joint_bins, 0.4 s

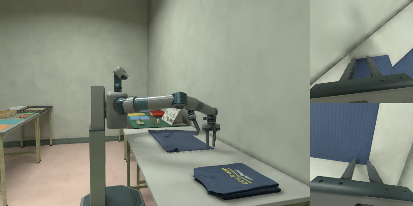R joints 104 39 -124 69 -70 70 -66, 727 -381 29, 0 0 -100, 100 0 0, 42. L joints 87 18 -93 58 86 -60 8, 860 95 31, 34 -22 -91, -54 -84 0, 42. Torso joints 613. Base. Camera -89 -1793 520, 25 96 -11, 97 -25 1

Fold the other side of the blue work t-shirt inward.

124 128 128 127 127 125 128 84 125 127 128 126 126 130 127 84 128 128 128 128
